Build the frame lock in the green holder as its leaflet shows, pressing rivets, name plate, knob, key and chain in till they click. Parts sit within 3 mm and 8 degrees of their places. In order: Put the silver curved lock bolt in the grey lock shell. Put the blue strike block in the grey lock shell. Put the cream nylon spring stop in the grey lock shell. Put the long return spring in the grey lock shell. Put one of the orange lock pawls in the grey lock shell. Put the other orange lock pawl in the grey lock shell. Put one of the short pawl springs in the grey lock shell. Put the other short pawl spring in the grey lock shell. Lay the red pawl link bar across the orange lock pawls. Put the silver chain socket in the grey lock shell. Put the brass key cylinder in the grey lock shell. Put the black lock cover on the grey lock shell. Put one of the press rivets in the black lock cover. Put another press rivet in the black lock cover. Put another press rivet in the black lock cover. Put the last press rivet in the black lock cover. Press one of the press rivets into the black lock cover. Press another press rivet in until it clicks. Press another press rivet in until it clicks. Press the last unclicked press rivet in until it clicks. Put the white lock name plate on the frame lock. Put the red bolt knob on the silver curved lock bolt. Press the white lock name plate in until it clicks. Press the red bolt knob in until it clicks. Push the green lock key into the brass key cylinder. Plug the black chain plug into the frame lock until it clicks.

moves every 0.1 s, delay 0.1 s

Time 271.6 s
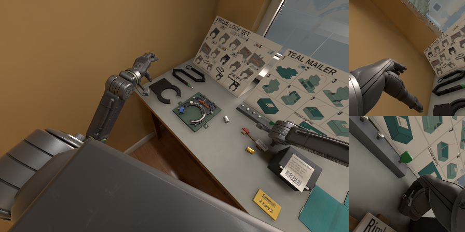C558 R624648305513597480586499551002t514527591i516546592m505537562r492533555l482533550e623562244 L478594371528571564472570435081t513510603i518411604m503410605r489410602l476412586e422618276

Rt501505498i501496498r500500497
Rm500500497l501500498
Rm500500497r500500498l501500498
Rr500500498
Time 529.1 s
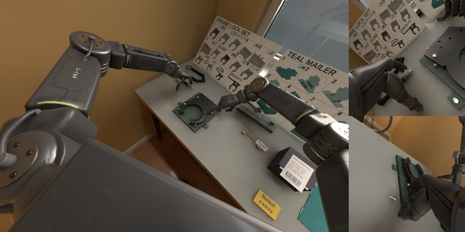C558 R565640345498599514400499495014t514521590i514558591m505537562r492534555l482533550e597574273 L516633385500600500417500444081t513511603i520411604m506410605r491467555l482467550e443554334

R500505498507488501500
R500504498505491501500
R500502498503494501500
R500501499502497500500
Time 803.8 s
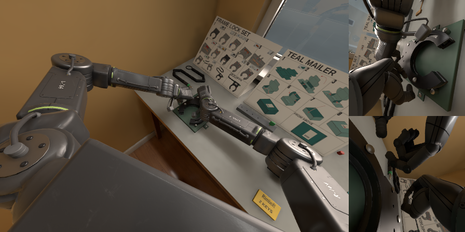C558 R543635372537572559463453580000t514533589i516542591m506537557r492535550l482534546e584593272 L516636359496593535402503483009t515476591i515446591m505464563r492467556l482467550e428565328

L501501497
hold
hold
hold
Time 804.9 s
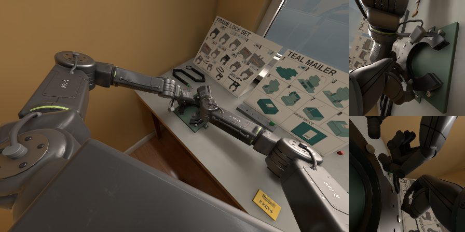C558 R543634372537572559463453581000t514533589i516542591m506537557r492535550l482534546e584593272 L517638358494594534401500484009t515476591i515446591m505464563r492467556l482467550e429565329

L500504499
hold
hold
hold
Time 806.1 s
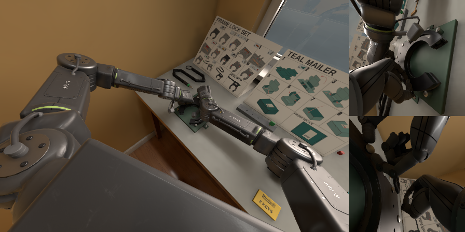C558 R543634372537572559463453581000t514533589i516542591m506537557r492535550l482534546e584593272 L517640358494594534401500484003t515472591i515449592m505464563r492467556l482467550e430566329

Li501506500
Lt500503500i500501500
Lt500500499i500502498m500500499r500500499
Lt500497498i500503497m500500497r500500497l501500498
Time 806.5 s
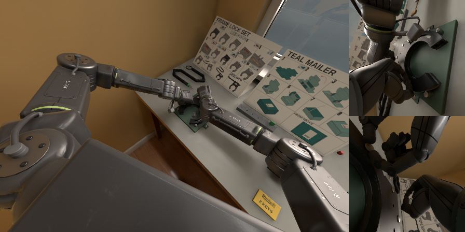C558 R543634372537572559463453580000t514533589i516542591m506537557r492535550l482534546e584593272 L517639358494594534401500484002t515473591i516452592m505464563r492467556l482467550e430566329

Lt501495498i501505497
Lt500496498i501505498m500500497
Lm500500497r500500498l501500498
Lr500500498
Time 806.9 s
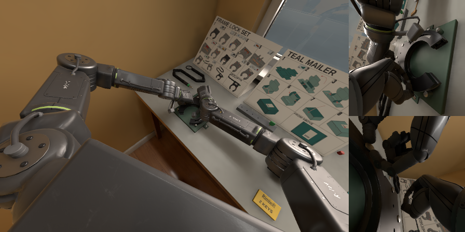C558 R543634372537572559463453581000t514533589i516542591m506537557r492535550l482534546e584593272 L517640358494594534401500484001t515472590i516453591m505464559r492467553l482467548e430566329

Lm500500497r500500498l500500498
Lt501496498r500500498l500500498
Lm500500498
Lm500499498r500499498l500499499
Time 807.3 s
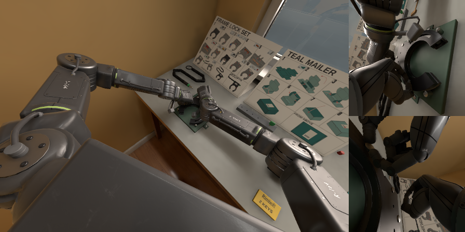C558 R543634372537572559463453581000t514533589i516542591m506537557r492535550l482534546e584593272 L517640358494594534401500484001t515472590i516454591m505463556r492467551l482467545e430566329

hold
hold
hold
hold
Lr500499499l500499499
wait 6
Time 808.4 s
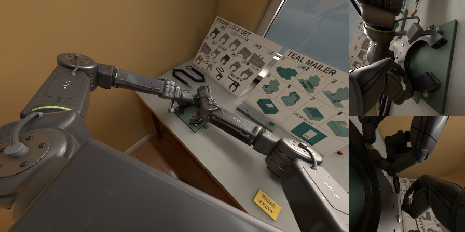C558 R543634372537572559463453581000t514533589i516542591m506537557r492535550l482534546e584593272 L517640358494594534401500484002t515472590i516454591m505462554r492465548l482465544e430566329

hold
L501499499499500500500
L501499499497500500500
L501498499494500500500
L500498499491500501500
L500498500487500501500
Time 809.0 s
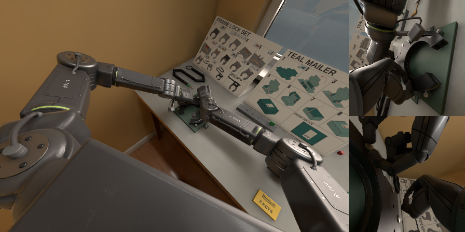C558 R543634372537572559463453581000t514533589i516542591m506537557r492535550l482534546e584593272 L517640358494595530401499484002t515472590i516454591m505462554r492465548l482465544e430565329

L500498501485500502500
L501498502483500502500
L501497502482500502500
L501497501482500502500
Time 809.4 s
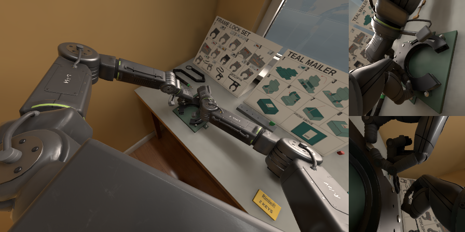C558 R543634372537572559463453581000t514533589i516542591m506537557r492535550l482534546e584593272 L517640358492599512401494485001t515472590i516454591m505462554r492465548l482465544e434560331

L501497500483500502500
L501497500485500501500
L502498499487500501500
L501498499
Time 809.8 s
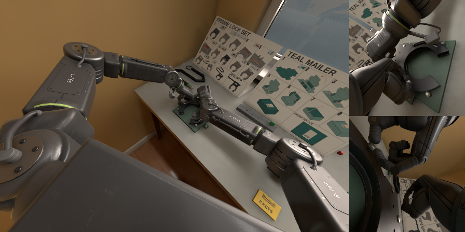C558 R543634372537572559463453581000t514533589i516542591m506537557r492535550l482534546e584593272 L517639358490599493401489487001t515472590i516454591m505462554r492465548l482465544e437560332

L501498499
L500498499499500500500
Le503498501
hold
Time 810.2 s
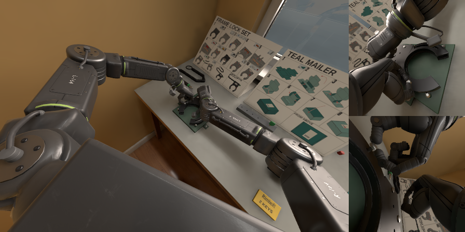C558 R543634372537572559463453581000t514533589i516542591m506537557r492535550l482534546e584593272 L517639358490599488401488488002t515473590i516454591m505462554r492465548l482465544e438561332

hold
hold
hold
hold
L501499498499500502500
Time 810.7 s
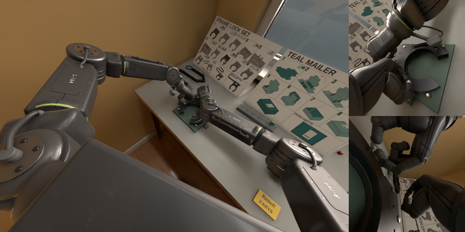C558 R543635372537572559463453581000t514533589i516542591m506537557r492535550l482534546e584593272 L517639358490599488401488487002t515473590i516454591m505462554r492465548l482465544e438561332

L501500498497500505500
L501500499496500507500
L502500499495500508500
L501500499495500508500
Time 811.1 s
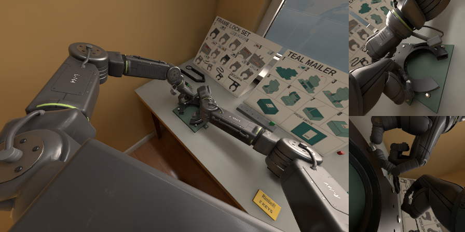C558 R543635372537572559463453581000t514533589i516542591m506537557r492535550l482534546e584593272 L517639358486598485402484488002t515473590i516454591m505462554r492465548l482465544e440561333

L502500499496500507500
hold
L501499499499500502500
hold
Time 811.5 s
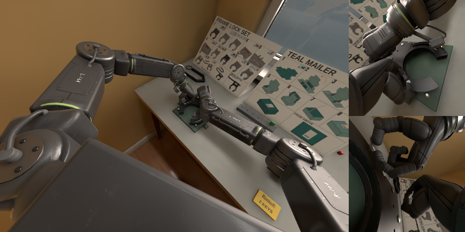C558 R543635372537572559463453581000t514533589i516542591m506537557r492535550l482534546e584593272 L517639358478596480404476489002t515473590i516454591m505462554r492465548l482465544e445560333

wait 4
L500500498
hold
L499501498
hold
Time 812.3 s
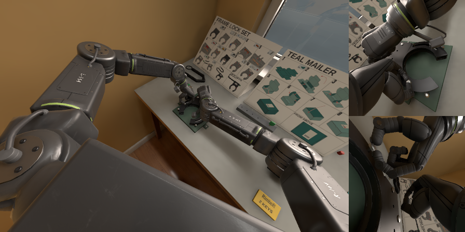C558 R543635372537572559463453581000t514533589i516542591m506537557r492535550l482534546e584593272 L517639358478595480404475489002t515473590i516454591m505462554r492465548l482465544e445560333

hold
L500501499
hold
hold
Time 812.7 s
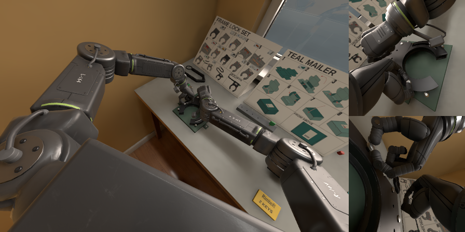C558 R543635372537572559463453581000t514533589i516542591m506537557r492535550l482534546e584593272 L517640358478595480404475489002t515473590i516454591m505462554r492465548l482465544e445561333

L500500498
L500500498
hold
hold
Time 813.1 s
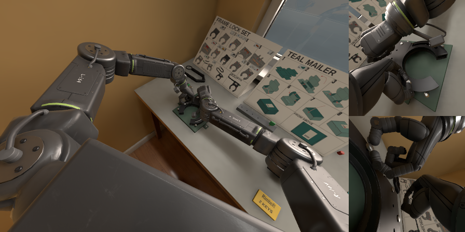C558 R543635372537572559463453581000t514533589i516542591m506537557r492535550l482534546e584593272 L517640358478595480404475489002t515472590i516454591m505462554r492465548l482465544e445561333

hold
hold
hold
hold
L500501499
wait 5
Lt500497499i500501500
Lt500499500i500500501
Lt500501500i500499500
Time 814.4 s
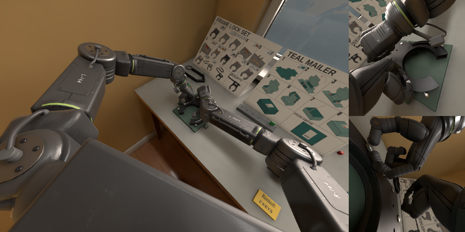C558 R543635372537572559463453580000t514533589i516542591m506537557r492535550l482534546e584593272 L517640358478595480404475489002t515473590i516454591m505462554r492465548l482465544e445561333

Lt500502500i500498500
Lt500503500i500497500
Lt500504500i499496500
Lt499506500i498488501m500501503r500500502l500500501
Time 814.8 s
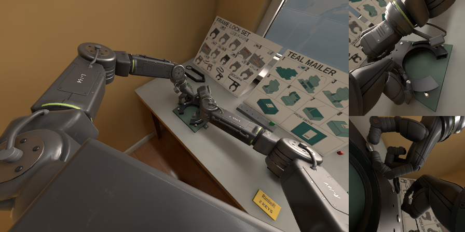C558 R543635372537572559463453580000t514533589i516542591m506537557r492535550l482534546e584593272 L517640358478595480404475489004t515475590i516454590m505462554r492465548l482465544e445561333

Lt500503500i498487501m500500505r500500503l500500503
Li498486501m500500505r500501503
Lt500499500i498489501m500500505r500500502l501502504
Li499492502r500500502
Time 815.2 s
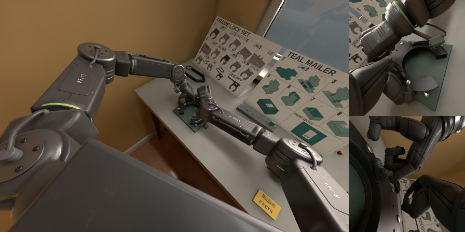C558 R543634372537572559463453580000t514533589i516542591m506537557r492535550l482534546e584593272 L517640358478596480404476489013t515479590i514443590m505463559r492466551l482465546e445561334

Li499494502r500500502
L500501498i499495503m500500501l500500502
L500500498i499496503r500500502
L501498499
L501496499i499497503
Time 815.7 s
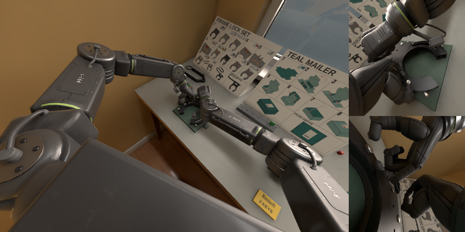C558 R543635372537572559463453580000t514533589i516542591m506537557r492535550l482534546e584593272 L517640358478596480404476489013t514478590i514441591m505463562r492466554l482467550e445561333

L501494499500500501500i499498503r500501501
L500492498
L500491498i500501500
Li501504498
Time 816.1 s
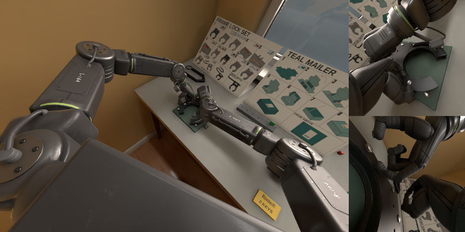C558 R543635372537572559463453581000t514533589i516542591m506537557r492535550l482534546e584593272 L517638358477595480404475489015t514478590i513438594m505463562r492467555l482467550e444560333

Li501504498
hold
hold
Li500501500
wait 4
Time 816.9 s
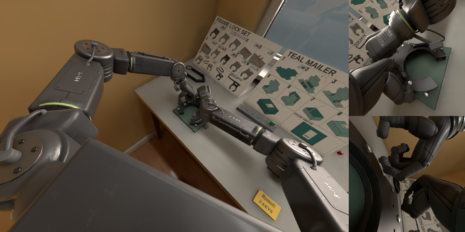C558 R543635372537572559463453581000t514533589i516542591m506537557r492535550l482534546e584593272 L517637357477595480404475489012t514478590i514443592m505463562r492467555l482467550e444559333

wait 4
L500498499501500499500
L500497499502500497500
L500494499504500494500
L499492498505500491500
L498490498507499488500
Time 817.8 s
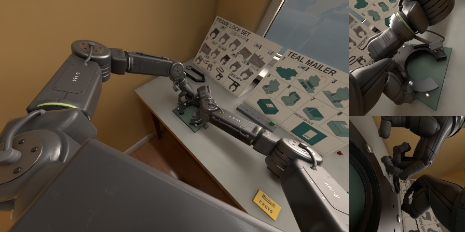C558 R543635372537572559463453581000t514533589i516542591m506537557r492535550l482534546e584593272 L517636358481597483403479488012t514478590i514443592m505463562r492467555l482467550e442559333

L498489497509499486500e475498494
L498488497509499485500e474496493
L498488497509499485500e476497493
L498489498508498487500e479500493
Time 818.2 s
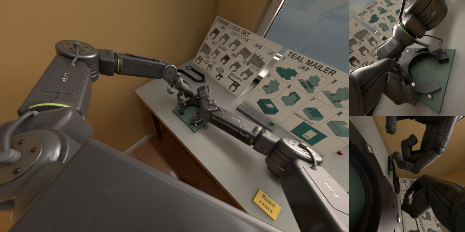C558 R543635372537572559463453580000t514533589i516542591m506537557r492535550l482534546e584593272 L517633358497600492401496486012t514478590i514443592m505463562r492467555l482467550e434558331

L499490498507498489500
L499493498506499491500
L500494498504499493500
hold
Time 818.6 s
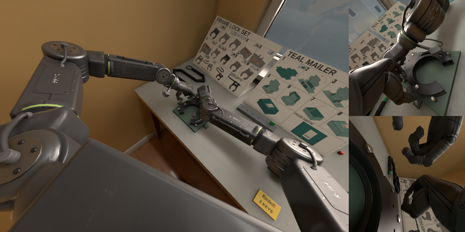C558 R543634372537572559463453580000t514533589i516542591m506537557r492535550l482534546e584593272 L516630358510600501402510485012t514478590i514443592m505463562r492467555l482467550e427558329

hold
hold
L500499498501500500500
hold
hold
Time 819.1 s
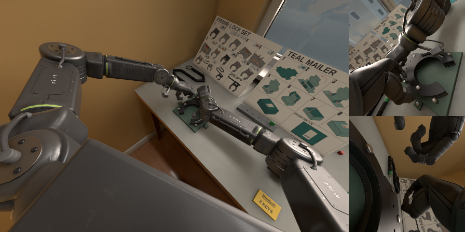C558 R543634372537572559463453581000t514533589i516542591m506537557r492535550l482534546e584593272 L516629358512599502402512484012t514478590i514443592m505463562r492467555l482467550e426558328

hold
hold
Lt503499501i500497501m500500501
Lt521488502i499485507m499501513r500501504l500500501
Lt536472496i501458503m498476538r498493528l499500514
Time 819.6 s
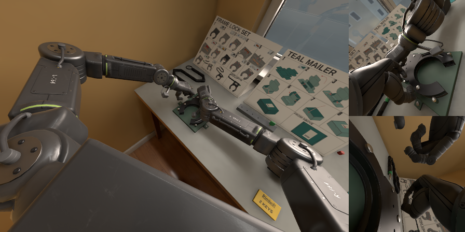C558 R543634372537572559463453581000t514533589i516542591m506537557r492535550l482534546e584593272 L516629358512599502402513484012t516477591i514442593m505463563r492467555l482467550e426558328

Lt537458484i503448494m498432537r495458545l493482534
Lt520451474i506454483m499414513r492421528l486446530
Lt498458473i507479489m500434489r494419499l485434509
L501499499i505492493r499449481l489452492
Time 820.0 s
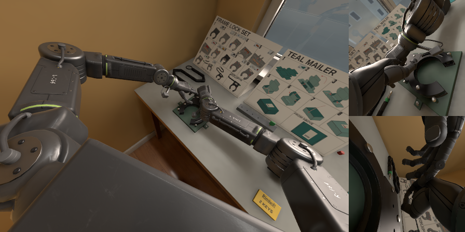C558 R543634372537572559463453581000t514533589i516542591m506537557r492535550l482534546e584593272 L516629358512599502402512484028t560431574i517388590m503391601r485411601l473435588e426558328

Lt490490493i502500500m500492493l497481490
Lt497504504i497518513m500510504r501504502l499497498
Lt496517510i494544521m499550508r502538514l501514508
Lt488529511i495566515m501575482r505573498l509550506
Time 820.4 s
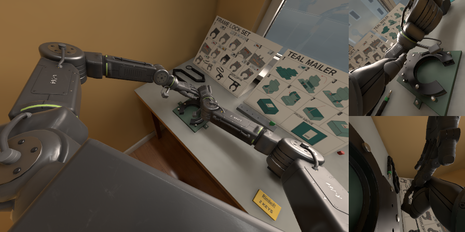C558 R544634372536573558464453581000t514533589i516542591m506537557r492535550l482534546e584593272 L516629358512599502402512484012t548416565i518394595m504390599r485387590l466403577e426558328

Lt477537503i498554506m502564464r506573468l514563482
Lt476533496m503532463r505545459l512547468
Lt483521495l507517468
Lt491510497m500502494l503502485
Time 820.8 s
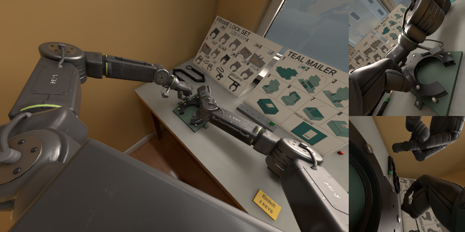C558 R543634372537572559463453581000t514533589i516542591m506537557r492535550l482534546e584593272 L516629358512599502402512484000t525455571i514455606m505463568r491466564l480467560e426558328

Lt497503499m500500496r500500495l501500494
L501501498t498503499i500504499r500500496
L501505499t498502499r500499497
L501510499
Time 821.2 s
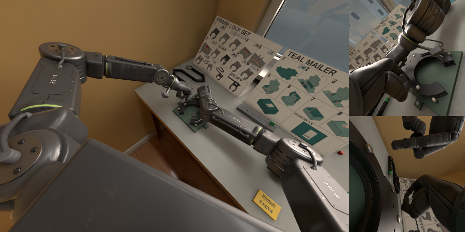C558 R543634372537572559463453581000t514533589i516542591m506537557r492535550l482534546e584593272 L516629358512599502402513484000t519462568i514458605m505463563r492467557l481468551e426558328

L501514499
L500514498
L500511498500500500500
L500508498
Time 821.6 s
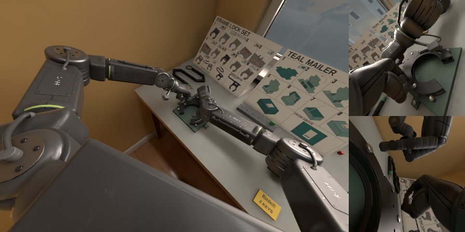C558 R543634372537572559463453581000t514533589i516542591m506537557r492535550l482534546e584593272 L517634358512599502402512484000t518463568i514459605m505463563r492466556l481468550e427560328

L500507499
L500507499
L500508498
L500509498
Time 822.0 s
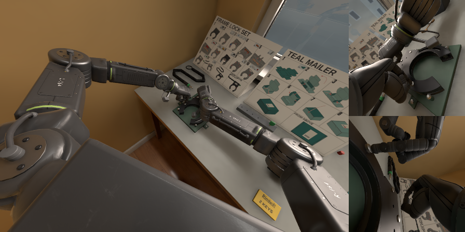C558 R543634372537572559463453580000t514533589i516542591m506537557r492535550l482534546e584593272 L517636358513599502402513484000t518463568i514460605m505463563r492466556l481468550e427562328

L499511498
L499513498
L498515498
L498516498
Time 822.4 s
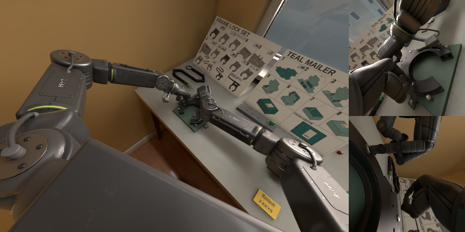C558 R543634372537572559463453580000t514533589i516542591m506537557r492535550l482534546e584593273 L517637359513599503402514484000t518463568i515460604m505463563r492466556l481468550e428563329

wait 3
Li500497501
R500500500
Li499496501
hold
hold
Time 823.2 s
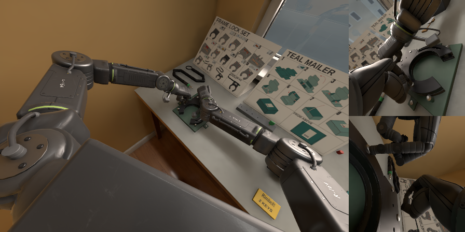C558 R540633370537572559463453580000t514533589i516542591m506537557r492535550l482534546e580592270 L514636357514599503402514484000t517463567i515462604m505463563r492466556l481468550e424563327

L496511497
L496505497i499493502
L497496498i499495502
L498488498e499491501
L500483498i499496501e499489501
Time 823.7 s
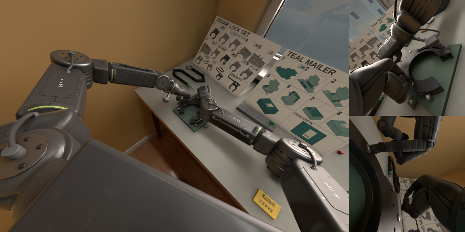C558 R540633369537572559463453580000t514533589i516542591m506537557r492535550l482534546e580592270 L513636356513599502402513484000t517463567i514460605m505463563r492466556l481468550e424562326

L501482498i500499500e499489501
L501487497i500502499
hold
Li501504499
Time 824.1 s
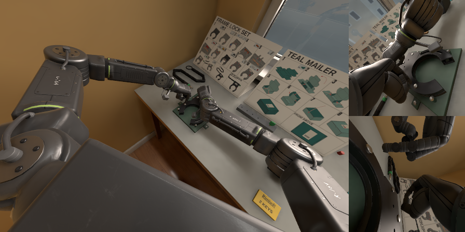C558 R543635371537572559463453581000t514533589i516542591m506537557r492535550l482534546e584593272 L517632358512599502402512484000t517463567i514458605m505463563r492466556l481468550e427560328

hold
hold
Li500499500
hold
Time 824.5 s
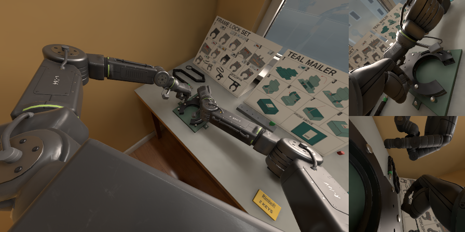C558 R543634371537572559463453581000t514533589i516542591m506537557r492535550l482534546e584593272 L517632358512599502402512484000t517463567i515461604m505463563r492466556l481468550e426559328

hold
R503498497
R505496494
R509492489
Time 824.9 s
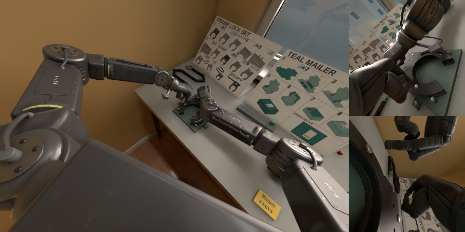C558 R543634371537572559463453581000t514533589i516542591m506537557r492535550l482534546e584593272 L517632358512599502402512484000t517463567i515460604m505463563r492466556l481468550e426559328

R511489486
R512489486
R510491487
R507494491
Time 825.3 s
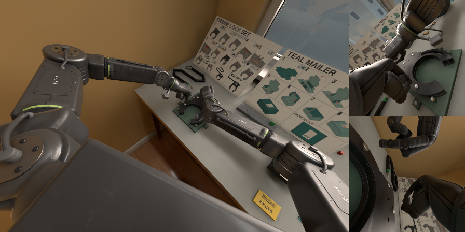C558 R546631368537572559463453580000t514533589i516542591m506537557r492535550l482534546e589592269 L517632358512599502402512484000t517463567i515460604m505463563r492466556l481468550e426559328

hold
hold
hold
hold
Rt501499503i499503505m500499503
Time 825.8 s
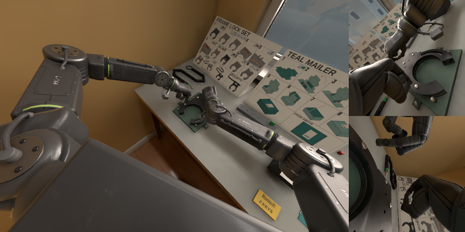C558 R548630366537572559463453580000t514533589i516542591m506537557r492535550l482534546e592592268 L516632358512599502402512484000t517463567i515460604m505463563r492466556l481468550e426559328

Rt500489511i498516513m499499517r500500501l500500501
Rt498471515i499532514m498519540r500500502
Rt497463511i504538508m498545544l500500501
Rt499470504i503528501m499547530l500500501
